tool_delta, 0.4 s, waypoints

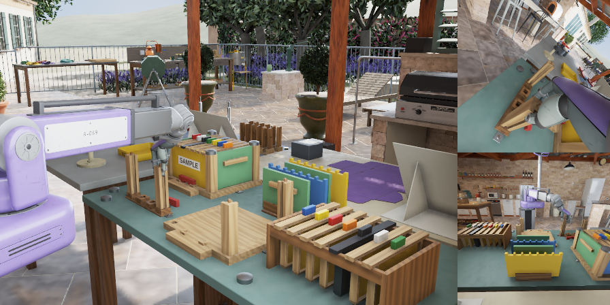R -237 461 1520, 0 100 0, -64 0 76, 20, tips 14 36 125, 23 71 124, 3 71 127, -12 81 120, -28 82 106. Base. Camera 1398, 0 25 97, 100 0 0

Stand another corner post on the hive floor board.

R512460466499500500485t505545474i498480496m501477492r500500500l500500500
